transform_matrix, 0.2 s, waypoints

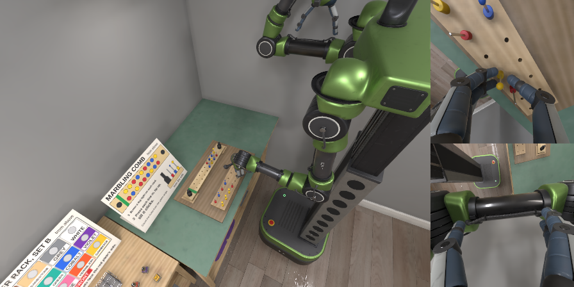R 260 -219 1526, 0 0 -100, 100 0 0, 126, tips 0 -75 146, 12 74 147, -12 74 147. L 412 190 851, 0 0 -100, 81 -59 0, 15, tips 0 17 146, 12 -15 147, -12 -16 146. Base. Camera 77 759 1898, 42 -50 -76, -83 -55 -9
right matrix: 0.000 1.000 -0.002 0.260 1.000 0.000 -0.001 -0.219 -0.001 -0.002 -1.000 1.526; gripper: 0.126; thumb: 0.000 -0.075 0.146; index: 0.012 0.074 0.147; middle: -0.012 0.074 0.147
left matrix: 0.591 0.807 0.000 0.412 0.807 -0.590 0.000 0.190 0.000 0.000 -1.000 0.851; gripper: 0.015; thumb: 0.000 0.017 0.146; index: 0.012 -0.015 0.147; middle: -0.012 -0.016 0.146
base: 0.000 0.000 0.000

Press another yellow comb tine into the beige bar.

right matrix: 0.000 1.000 -0.002 0.260 1.000 0.000 0.000 -0.220 0.000 -0.002 -1.000 1.526
left matrix: 0.591 0.807 0.001 0.411 0.807 -0.591 0.000 0.190 0.000 0.000 -1.000 0.844
